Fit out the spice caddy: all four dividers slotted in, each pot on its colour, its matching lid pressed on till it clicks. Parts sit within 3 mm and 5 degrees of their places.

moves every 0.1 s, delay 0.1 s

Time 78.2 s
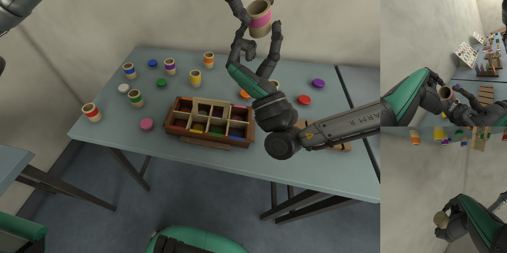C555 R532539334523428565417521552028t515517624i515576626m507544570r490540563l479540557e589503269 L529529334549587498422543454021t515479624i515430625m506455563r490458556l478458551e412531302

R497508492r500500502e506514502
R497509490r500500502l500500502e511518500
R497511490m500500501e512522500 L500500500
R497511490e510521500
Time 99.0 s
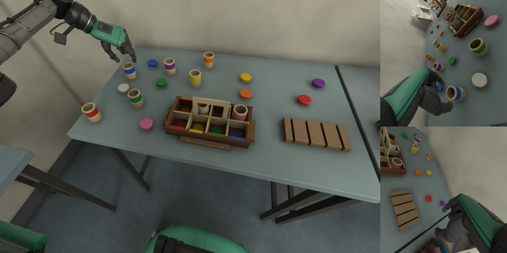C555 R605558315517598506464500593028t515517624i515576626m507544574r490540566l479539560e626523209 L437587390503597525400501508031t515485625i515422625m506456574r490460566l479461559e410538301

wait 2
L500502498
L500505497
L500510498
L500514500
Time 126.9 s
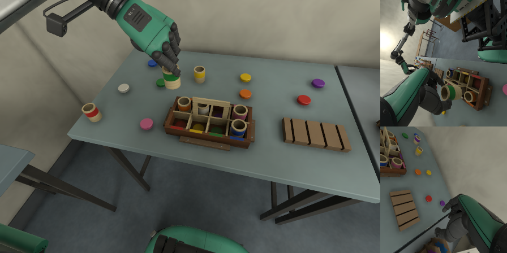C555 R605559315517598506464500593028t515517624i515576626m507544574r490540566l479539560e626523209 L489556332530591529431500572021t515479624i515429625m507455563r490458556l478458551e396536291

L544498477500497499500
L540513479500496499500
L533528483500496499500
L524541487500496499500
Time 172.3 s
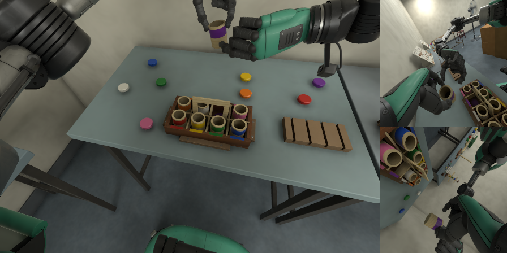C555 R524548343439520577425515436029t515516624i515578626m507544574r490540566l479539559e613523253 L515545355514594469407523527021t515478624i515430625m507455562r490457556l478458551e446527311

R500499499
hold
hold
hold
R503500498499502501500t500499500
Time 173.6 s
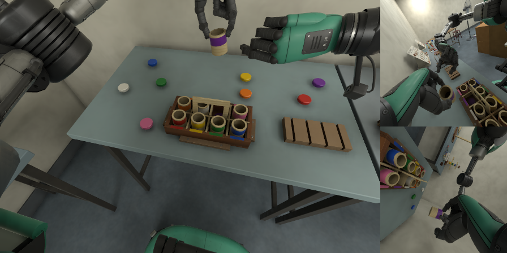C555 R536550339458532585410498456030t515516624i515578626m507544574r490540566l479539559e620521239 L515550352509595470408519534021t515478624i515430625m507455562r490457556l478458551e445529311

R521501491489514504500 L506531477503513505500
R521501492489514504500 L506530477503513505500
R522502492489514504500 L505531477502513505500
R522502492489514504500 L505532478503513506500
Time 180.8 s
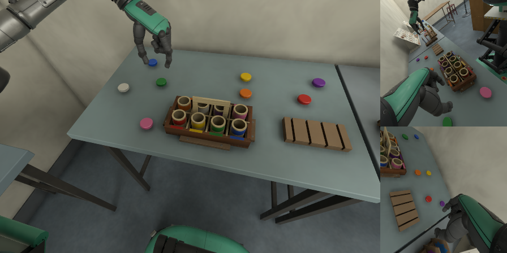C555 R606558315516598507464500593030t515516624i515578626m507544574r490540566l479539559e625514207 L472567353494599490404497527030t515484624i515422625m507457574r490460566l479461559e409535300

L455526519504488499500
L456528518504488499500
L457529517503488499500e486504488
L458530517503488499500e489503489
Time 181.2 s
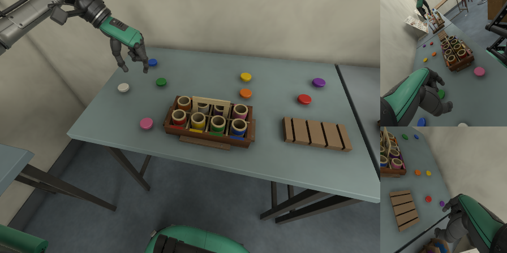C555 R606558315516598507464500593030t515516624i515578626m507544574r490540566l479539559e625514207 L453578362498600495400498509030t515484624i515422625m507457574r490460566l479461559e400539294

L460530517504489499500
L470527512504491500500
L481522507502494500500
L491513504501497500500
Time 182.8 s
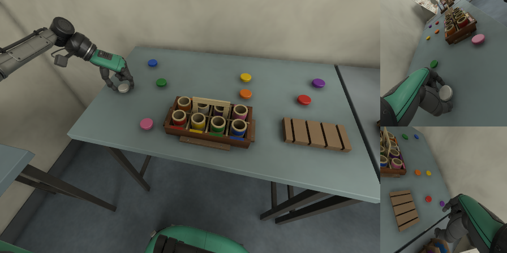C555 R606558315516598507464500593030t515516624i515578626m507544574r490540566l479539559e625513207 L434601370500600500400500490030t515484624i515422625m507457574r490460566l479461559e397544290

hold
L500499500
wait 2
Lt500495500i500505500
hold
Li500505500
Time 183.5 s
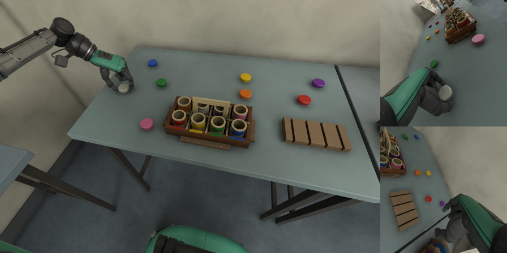C555 R606559315516598507464500593030t515516624i515578626m507544574r490540566l479539559e625514207 L434601370500600500400500490027t515482624i515425625m507457574r490460566l479461559e397545290

Lt500496500i500505500
Li500505500
Lt500499500i500503500
Lt500493499i501507498m500500498r500500498l500500499
Lt501488498i502513497m500500497r500500497l501500497
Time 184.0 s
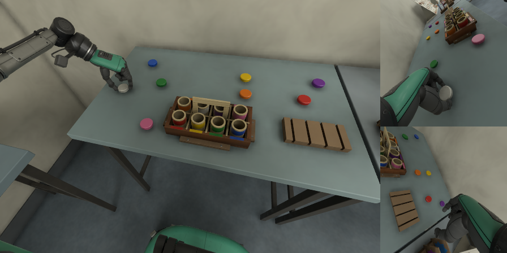C555 R606559315516598507464500593030t515516624i515578626m507544574r490540566l479539559e625514207 L434601370500600500400500490023t515480624i515428626m507457574r490460566l479461559e397545290

L501497499t501486497i502513497m500500497
L503491499t501484497i502514497m500500497r500500497l501499497
L509486496m500500497r500500497l501500498
L519483491500499500500m500500497l500500498
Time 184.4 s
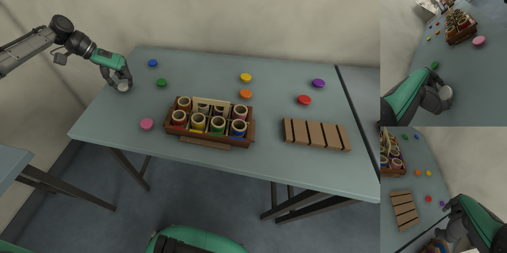C555 R606559315516598507464500593030t515516624i515578626m507544574r490540566l479539559e625514207 L435599369500600500400500490021t515479624i515430625m507456570r490460562l479460556e396544290

L529481485500498500500m500500497r500500497l500500498
L538482481
L543484479500498500500t501486497m500500497r500499497l500499498e494493496
L545486479e496493497
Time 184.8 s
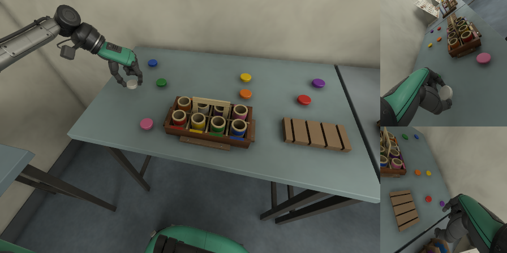C555 R606558315516598507464500593030t515516624i515578626m507544574r490540566l479539559e625513208 L449591363500600500401500488021t515478624i516429625m507456567r490460559l479460553e393542287

L545487478500498499500m500500497r500499498l500499498
L546489478
L546491478500499499500
L546491478500498500500m500499499r500499499l500499499
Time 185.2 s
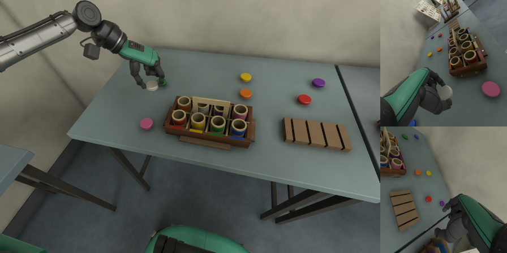C555 R606558315516598507464500593030t515516624i515578626m507544574r490540566l479539559e625513207 L469586353500600500401500486021t515478624i516429625m507456564r490459557l478459551e393540287

L547492478500498500500
L547493478e513499513
L546495478500498499500r499498499
L546497478
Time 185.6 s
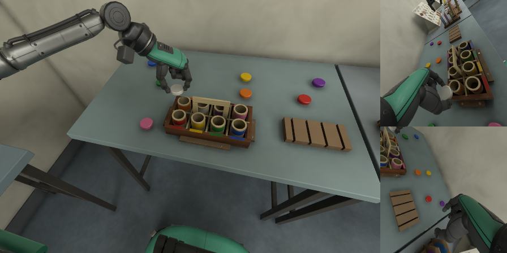C555 R606558315516598507464500593030t515516624i515578626m507544574r490540566l479539559e625513207 L490583343500600500401500484021t515478624i516429625m507455563r490458556l478458551e398540291

L540500480
L529505486500499500500
L516508492
L506507496
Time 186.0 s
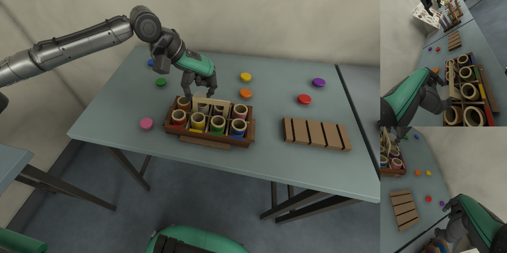C555 R605558315516598507464500593030t515516624i515578626m507544574r490540566l479539559e625513207 L505584336500600500402500481021t515478624i516429625m507455563r490457556l478458551e405542297

hold
L500501500
hold
hold
hold
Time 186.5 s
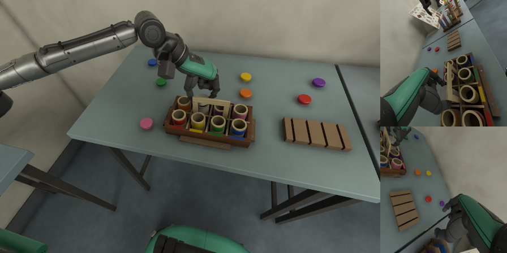C555 R606558315516598507464500593030t515516624i515578626m507544574r490540566l479539559e625514207 L506585335500600500402500481021t515478624i516429625m507455563r490457556l478458551e406543298

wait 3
L499501500
L499503501
L500505501
L500505500
L500503500
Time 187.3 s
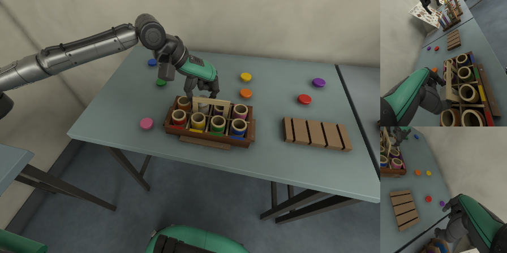C555 R606558315516598507464500593030t515516624i515578626m507544574r490540566l479539559e625513207 L506587336500600500402500481021t515478624i516429625m507455563r490457556l478458551e406543297

L500501500
hold
hold
Lt502489498i501511498
L500500500t500496499i500504499
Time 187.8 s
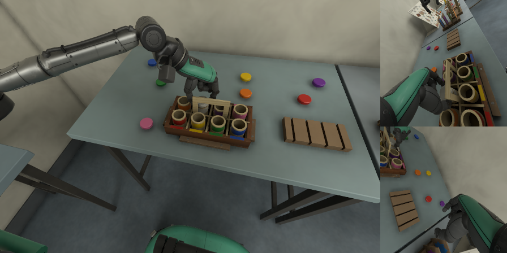C555 R606558315516598507464500593030t515516624i515578626m507544574r490540566l479539559e625514207 L506588336500600500402500481021t515478624i516429625m507455563r490457556l478458551e406544297

Lt500501500i500499500
Lt499501500i500499500
Lt500502500i501498500
Lt500502500i501498500
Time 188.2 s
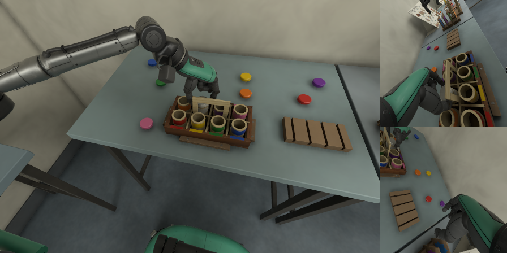C555 R606558315516598507464500593030t515516624i515578626m507544574r490540566l479539559e625513207 L506588336500600500402500481024t516480624i515428625m507455563r490457556l478458551e406544297

Lt500505500i500495500m500500502r500501501l500501501
Lt500503500m500501506r500501502
Lm500502507r500502506l500501504
Lm500501507r500501504l501503505
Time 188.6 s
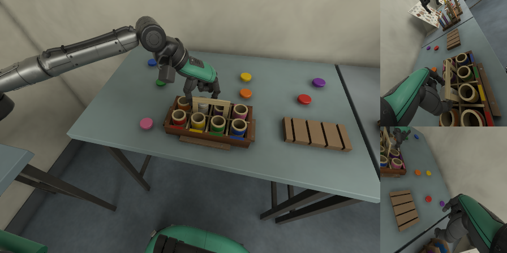C555 R606558315516598507464500593030t515516624i515578626m507544574r490540566l479539559e625513207 L506588336500600500402500481029t515484624i516423625m507456565r490458557l478459551e406544297

L500498500m499500505r500502507l501502506
L499490501m499499504l501500503
L496483504501499500500r500501504l501499503
L488487517502498501500m500500501l501500502e496491499
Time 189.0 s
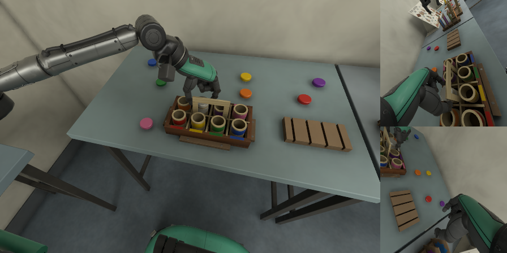C555 R606558315516598507464500593030t515516624i515578626m507544574r490540566l479539559e625514207 L505586336500600500402500481030t515484624i515422625m506457573r490460564l478461557e406543297

L479494530503497501500l500500502
L473499539504496501500
L470503543504495501500
L469504544505495502500
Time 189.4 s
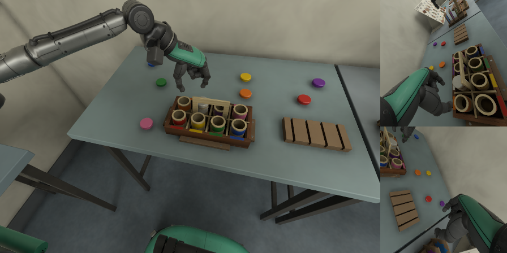C555 R606558315516598507464500593030t515516624i515578626m507544574r490540566l479539559e625514207 L497583348499600504403500477030t515484624i515422625m506457574r490460566l478461559e404541297

L469504544505495502500
L470505544505495502500
L470506544505496502500e506499504
L470506544505496502500e508498505
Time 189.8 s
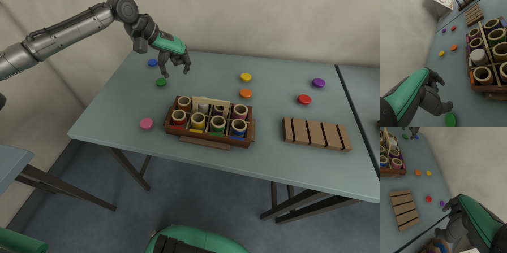C555 R606558315516598507464500593030t515516624i515578626m507544574r490540566l479539559e625514207 L484585367496599511405499470030t515484624i515422625m506457574r490460566l478461560e405542297

L470506544505495501500
L470508543505495501500
L470509543505495502500
L470509544505495502500
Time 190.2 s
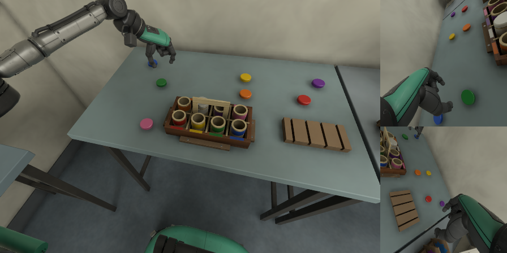C555 R606559315516598507464500593030t515516624i515578626m507544574r490540566l479539559e625514207 L471588387493598517407500463030t515484624i515422625m506457574r490460566l478461560e410542300

L472510542505496502500
L479512532505496502500
L486513521
L493509511502499501500
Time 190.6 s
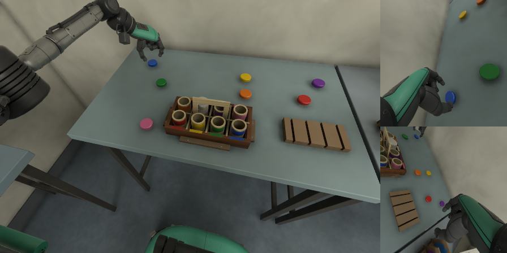C555 R606559315516598507464500593030t515516624i515578626m507544574r490540566l479539559e625513207 L459593404490597522410500457030t515484624i515422625m506457574r490460566l478461560e421543305

L499505503
hold
hold
hold
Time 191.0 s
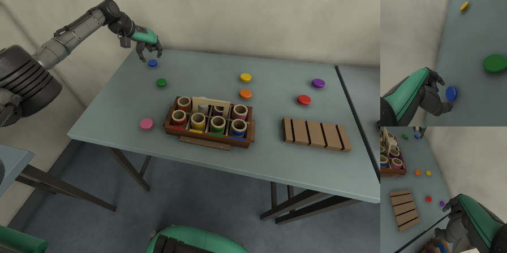C555 R606559315516598507464500593030t515516624i515578626m507544574r490540566l479539559e625513207 L457596407489597523410500457030t515484624i515422625m506457574r490460566l478461560e425544306

L500502500
L500505499
L500510499
L500513499
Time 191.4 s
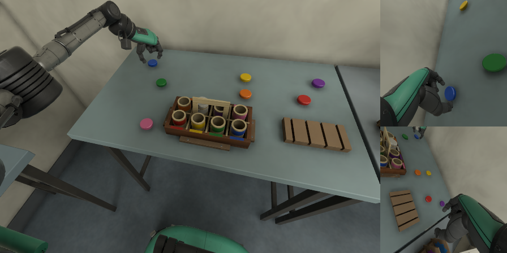C555 R606559315516598507464500593030t515516624i515578626m507544574r490540566l479539559e625514207 L457597407489597523410500457030t515484624i515422625m506457574r490460566l478461560e425544306

L500511500
L500506500
hold
hold
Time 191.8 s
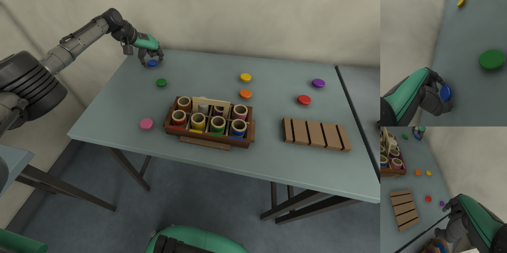C555 R606559315516598507464500593030t515516624i515578626m507544574r490540566l479539559e625513207 L457601407489597523410500457030t515484624i515422625m506457574r490460566l478461560e426546306

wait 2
Lt500497500i500503500
Lt500495500i500505500
hold
Lt500496500i500505500
Lt500496500i500505500
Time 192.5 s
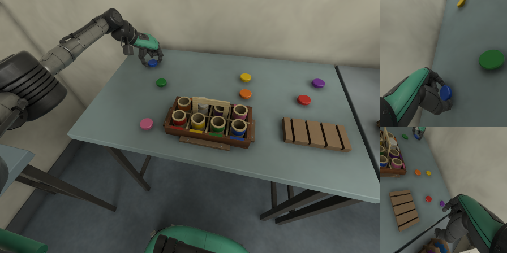C555 R606559315516598507464500593030t515516624i515578626m507544574r490540566l479539559e625514207 L457601407489597523410500457023t515480624i516427625m506457574r490460566l478461560e426546306

Lt499500500i499502500
Lt500496499i500505499
Lt500490498i501510498m500500497r500500497l501500498
L500499500t501485497i502514497
L500494500m500500497r500500497l501500497
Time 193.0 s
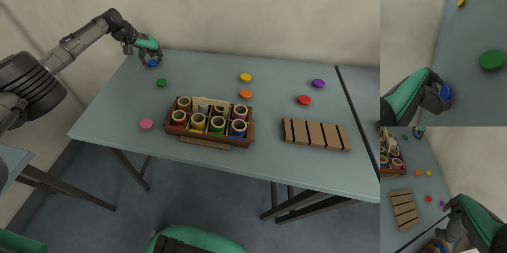C555 R606559315516598507464500593030t515516624i515578626m507544574r490540566l479539559e625513207 L457601407489597523410500457021t515479624i515429625m506457572r490460564l479461559e426546306

L500486500t501485497i501514497m500500497r500500497
L500476499500501500500m500500497l501500498
L500466498500503500500m500500497r500500497l501500498
L503456496500506500500i502515497m500500497l500500498e493481501
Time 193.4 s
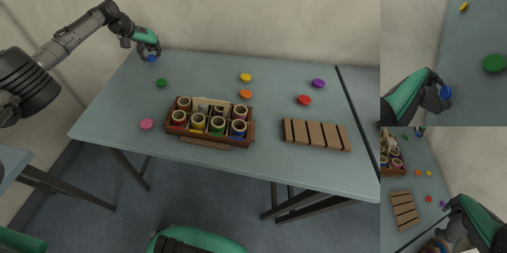C555 R606559315516598507464500593030t515516624i515578626m507544574r490540566l479539559e625514207 L457594407489597524409500458020t515478624i515429625m506457568r490460561l479461556e424544306

L505451493500509500500m500500497r500499497l500500498e493478501
L509450488500510500500
L512452483499510500500m500499497r500499498l500499498
L516455479499510500500
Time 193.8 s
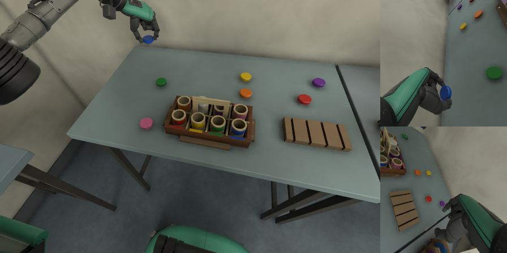C555 R606558315516598507464500593030t515516624i515578626m507544574r490540566l479539559e625513207 L460572403492596525405500470020t515478624i515429626m506457565r490460558l479460553e420535306

L519458475500510499500
L522461471500511499500m500499499r500499499l500499499
L524466469499510500500
L527470467499510500500e493490496
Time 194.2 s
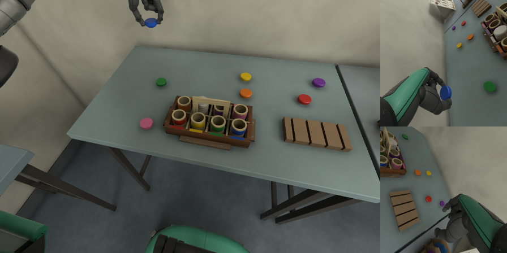C555 R606558315516598507464500593030t515516624i515578626m507544574r490540566l479539559e625514207 L469555391496596527401500485021t515478624i515429626m506455563r490459557l478459552e416531305

L528474464499510500500r500499499l500499499e493492496
L529478462499510500500e494494497
L530481462499510499500
L531485461499510499500
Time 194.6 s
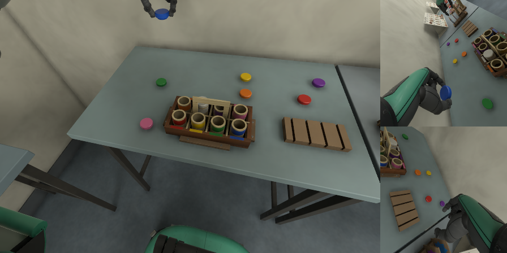C555 R606558315516598506464500593030t515516624i515578626m507544574r490540566l479539559e625513207 L481544375500596527400500500021t515478624i515429626m506455563r490458556l478458551e413527303

L532488460500511500500
L532493459500511500500
L532496459499510499500
L532500459499510499500e504500502
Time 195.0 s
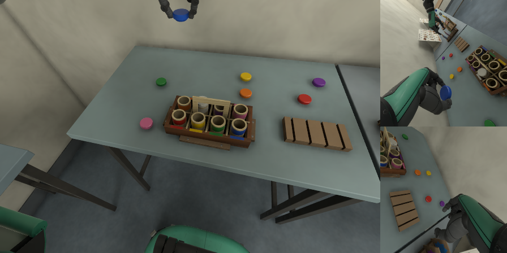C555 R605558314516598507464500593030t515516624i515578626m507544574r490540566l479539559e625513207 L495540358504596527401500516021t515478624i515429626m506455563r490458556l478458551e413527303

L532505459499510500500e503500501
L531509460499510500500
L530513461499510500500
L529519462500510500500
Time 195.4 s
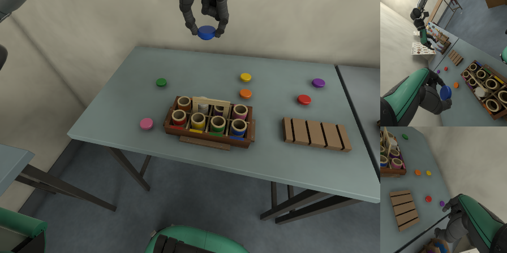C555 R606558315516598507464500593030t515516624i515578626m507544574r490540566l479539559e625513208 L509543340508597525405500530021t515478624i515429626m506455563r490458556l478458551e415528304

L528524464500510499500
L526529466499510499500
L523533469499510500500e509513503
L520539474500510500500e508515502
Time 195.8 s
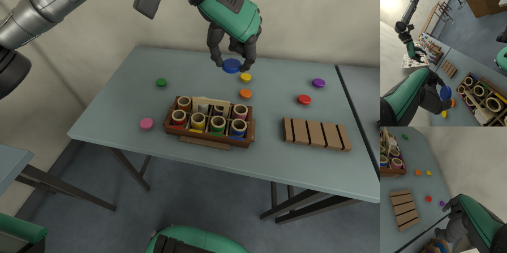C555 R606558315516598507464500593030t515516624i515578626m507544574r490540566l479539559e625513207 L521554325512597523410500544021t515478624i515429626m506455563r490458556l478458551e419533306

L516544479500510499500e507519501
L512547484500511499500e506522499
L508548489500510500500e505522498
L504540494500507500500e503518497
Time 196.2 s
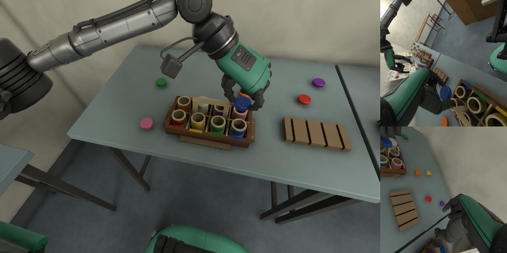C555 R606558315516598507464500593030t515516624i515578626m507544574r490540566l479539559e625514207 L528574316515597521418500558021t515478624i515429626m506455563r490458556l478458551e422541306

L501530497500505500500e501514498
L500517499500503499500e500507498
L500508500
L499501500500500500500
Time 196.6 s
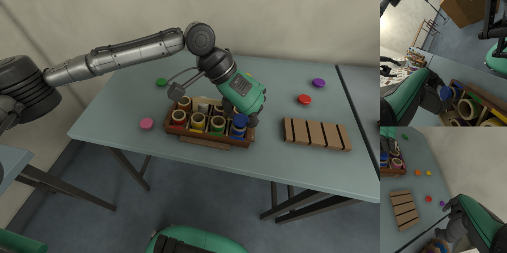C555 R606558315516598507464500593030t515516624i515578626m507544574r490540566l479539559e625514207 L529585315517597520422501563021t515478624i515429626m506455563r490458556l478458551e423547305

L499500500
hold
hold
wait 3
L500502499
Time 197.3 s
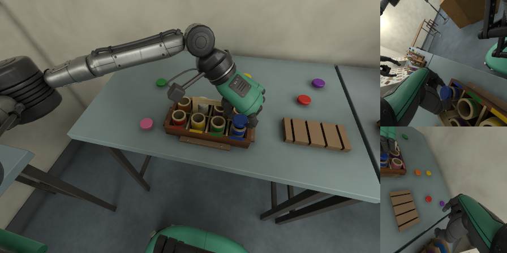C555 R606559315516598507464500593030t515516624i515578626m507544574r490540566l479539559e625514207 L529586315517597520422500563021t515478624i515429626m506455563r490458556l478458551e423547305

L501504499
L501506499
L500505500
L499504500
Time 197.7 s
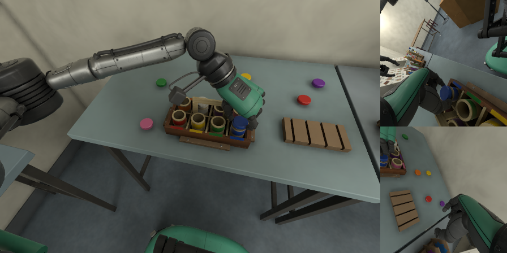C555 R606559315516598507464500593030t515516624i515578626m507544574r490540566l479539559e625514207 L529588315517597520422500563021t515478624i515429626m506455563r490458556l478458551e423548305

hold
hold
L500500500
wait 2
Lt500489498i502511497r500499500
Lt500496499i501504499
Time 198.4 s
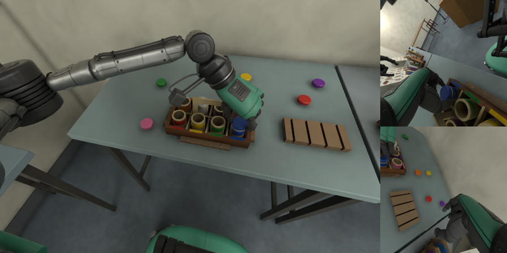C555 R606559315516598507464500593030t515516624i515578626m507544574r490540566l479539559e625514207 L529588315517597520422500563021t515478624i515429626m506455563r490458556l478458551e423548305

Lt500501500i500499500r500501500
Lt500501500r500501500
Lt500502500i499498500
Lt500502500i500498500
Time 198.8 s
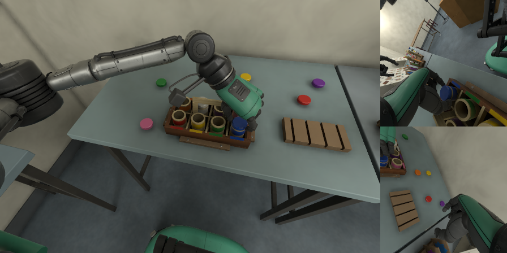C555 R606559315516598507464500593030t515516624i515578626m507544574r490540566l479539559e625514207 L529588315517597520422500563024t515480624i515428626m506455563r490458556l478458551e423548305

Lt500506500i500494500m500501502r500500501l500501501
Lt500504500m500501505r500501504l501503503
Li500497500m500500506l500501503
Lm500500506r500501507l501501505
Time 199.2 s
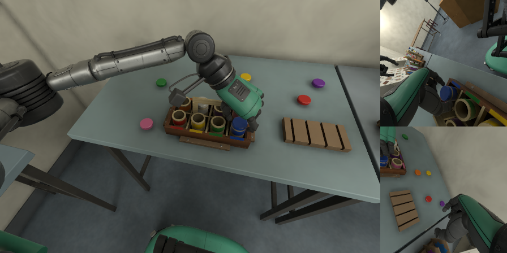C555 R606559315516598507464500593030t515516624i515578626m507544574r490540566l479539559e625514207 L529588315517597520422500563030t515484624i515423626m506456565r490459557l478459552e423548305

L500498499m500500506l501501504
L500490499m500501505l500500502
L500479500r500500502l500500502
L500467501r500500502l500500502
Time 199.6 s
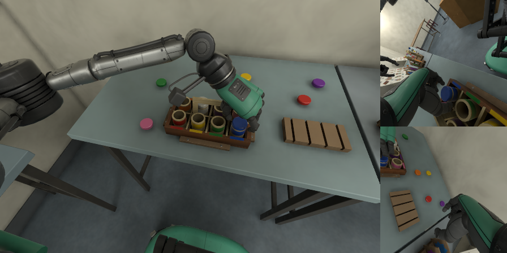C555 R606559315516598507464500593030t515516624i515578626m507544574r490540566l479539559e625513207 L529587315517597520422500563031t515485624i515422626m506456573r491460564l479461557e423548305

L501461503501501499500m500500501l501501503
L506473518503503497500l500500501
L512491535505506494500l500500501e513498505
L515508544507508493500
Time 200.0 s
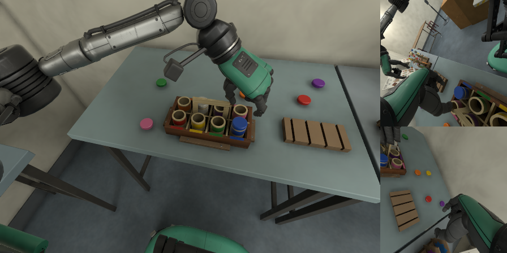C555 R606558315516598507464500593030t515516624i515578626m507544574r490540566l479539559e625514208 L530573318519596522424501565030t515485624i515422626m506457574r491460566l479461559e425543307

L514518546508507493500
L514524544507507492500
L513527542507507492500
L513530541508507492500
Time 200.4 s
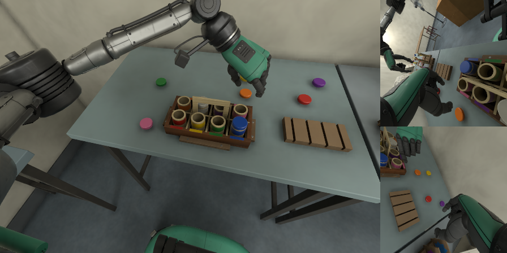C555 R605558315516598507464500593030t515516624i515578626m507544574r490540566l479539559e625513207 L537579338532591528432502573030t515485624i515422626m506457574r491460566l478461560e434547308

L512531538508507493500e527511499
L509529529507506494500e522508499
L506523518505504496500
L502515508503502498500
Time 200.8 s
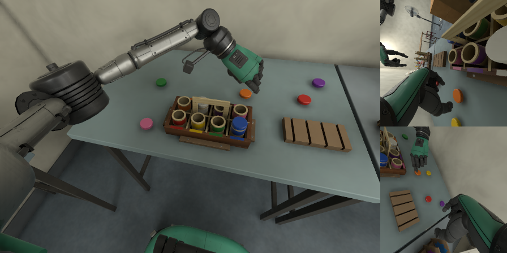C555 R606558315516598507464500593030t515516624i515578626m507544574r490540566l479539559e625513207 L542591354545583532440501580030t515485624i515422626m506457574r491460566l478461560e445552307

L500506503
L500502500
hold
hold
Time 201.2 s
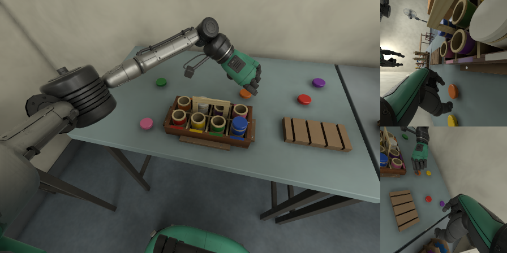C555 R606558315516598507464500593030t515516624i515578626m507544574r490540566l479539559e625513207 L543595356547582533442500581030t515485624i515422626m506457574r491460566l478461560e447554307

hold
L499502499
L498505498
L498510499
L499513499
